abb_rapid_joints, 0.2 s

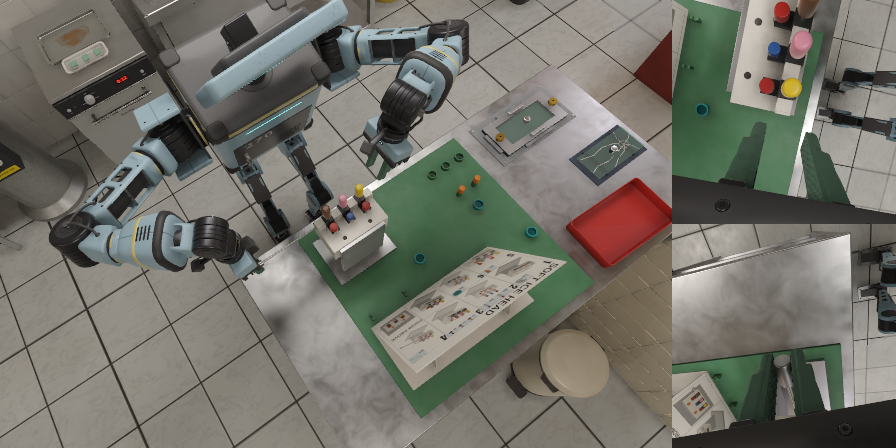R joints 137 60 -97 117 -74 84 -33, 447 -246 212, 13 18 -98, -99 0 -13, 15. L joints 135 37 -80 99 119 -94 -21, 447 117 320, 0 -28 -96, -100 0 0, 34. Torso joints 439. Base. Camera 827 -195 1180, -34 16 -93, 56 82 -6
T_ROB_R: MoveAbsJ [136.7,59.7,-96.8,117.0,-74.0,84.3,-33.4], vmax, fine, tool0;
T_ROB_R: g_MoveTo 14.6;
T_ROB_L: MoveAbsJ [135.4,37.2,-80.2,99.4,118.9,-94.1,-21.3], vmax, fine, tool0;
T_ROB_L: g_MoveTo 33.6;
Set_torso [439.1];
Set_base [0.0,0.0,0.0];

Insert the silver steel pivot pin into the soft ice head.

T_ROB_R: MoveAbsJ [136.5,59.0,-96.6,117.1,-74.0,84.0,-32.5], vmax, fine, tool0;
T_ROB_R: g_MoveTo 0.0;
